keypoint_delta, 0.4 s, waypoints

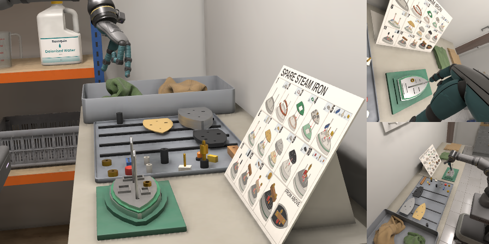R -167 198 1339, -17 98 -8, 64 5 -77, 61, tips 13 -11 103, 13 89 104, 5 37 62. Base. Camera 467, -1 24 97, 100 4 0

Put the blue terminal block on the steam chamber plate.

R521675584496494524428488481t500500500i500500501m500500499 B500500500
